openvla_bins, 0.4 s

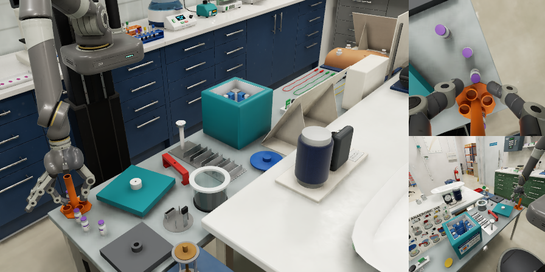R -418 195 1191, 7 93 36, -94 19 -30, 34, tips 0 -32 176, 30 125 157, 0 25 178, -30 124 157. Camera 868, -4 -86 -52

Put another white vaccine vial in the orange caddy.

130 145 137 128 128 128 38 128 129 130 128 129 127 128 134 130 128 130 126
